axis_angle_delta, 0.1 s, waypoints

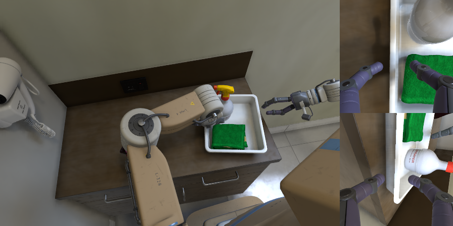R 463 -207 62, 26 80 -54, 17 51 84, 38, tips 0 -27 146, 0 27 146. L 469 54 71, 32 -17 -93, -25 -96 9, 44, tips 0 30 146, 0 -30 146. Camera 73 250 843, 53 -7 -84, -25 -96 -8

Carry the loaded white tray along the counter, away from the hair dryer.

right position: -2.6 -3.6 2.3; rotation: 0.58 0.28 0.77 0.3; gripper: 3.9; thumb: 0.0 0.0 0.0; index: 0.0 0.0 0.0
left position: -2.0 1.1 4.2; rotation: 0.43 0.29 -0.86 0.6; gripper: 4.5; thumb: 0.0 -0.1 0.0; index: 0.0 0.0 0.0
